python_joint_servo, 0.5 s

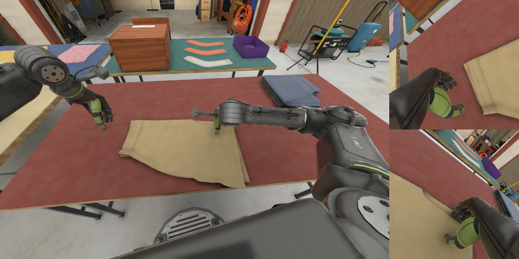R joints 71 53 -79 129 38 -96 92, 448 -209 799, 6 -2 -100, 93 -35 6, 45, tips 14 17 124, 21 77 125, 4 77 125, -13 77 122, -27 79 109. L joints 91 48 -76 100 79 -93 50, 491 218 895, -34 -1 -94, -94 -1 34, 46, tips 15 -16 125, 21 -77 125, 4 -77 125, -12 -77 122, -28 -79 109. Torso joints 279. Base. Head -14 50. Camera 96 -18 1243, 62 -16 -77, -24 -97 0
right.servo_j([1.234, 0.922, -1.373, 2.253, 0.662, -1.682, 1.601])
right.gripper.move(0.045)
right.move_thumb(0.014, 0.017, 0.124)
right.move_index(0.021, 0.077, 0.125)
right.move_middle(0.004, 0.077, 0.125)
right.move_ring(-0.013, 0.077, 0.122)
right.move_little(-0.027, 0.079, 0.109)
left.servo_j([1.582, 0.845, -1.334, 1.740, 1.384, -1.618, 0.877])
left.gripper.move(0.046)
left.move_thumb(0.015, -0.016, 0.125)
left.move_index(0.021, -0.077, 0.125)
left.move_middle(0.004, -0.077, 0.125)
left.move_ring(-0.012, -0.077, 0.122)
left.move_little(-0.028, -0.079, 0.109)
torso.move(0.279)
base.move(0.000, 0.000, 0.000)
head.move(-0.244, 0.873)

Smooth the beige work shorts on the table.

right.servo_j([1.228, 0.921, -1.376, 2.264, 0.655, -1.690, 1.612])
right.gripper.move(0.029)
right.move_thumb(0.015, 0.024, 0.124)
right.move_index(0.021, 0.067, 0.125)
right.move_middle(0.004, 0.067, 0.125)
right.move_ring(-0.013, 0.068, 0.122)
right.move_little(-0.027, 0.069, 0.109)
left.servo_j([1.582, 0.844, -1.334, 1.738, 1.384, -1.618, 0.876])
left.gripper.move(0.045)
left.move_thumb(0.015, -0.016, 0.124)
left.move_middle(0.004, -0.076, 0.125)
left.move_little(-0.027, -0.079, 0.110)
